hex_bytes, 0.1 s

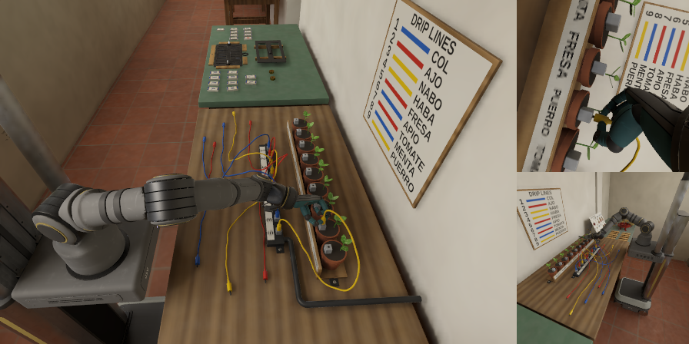R 188 685 493, 57 52 -63, 79 -15 59, 1, tips 11 29 89, 15 48 91, 5 38 52. Base. Camera 1613, 0 70 71, 100 0 0

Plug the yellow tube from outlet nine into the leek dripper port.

800800800800800800FFF800800800800800800800800800800800800
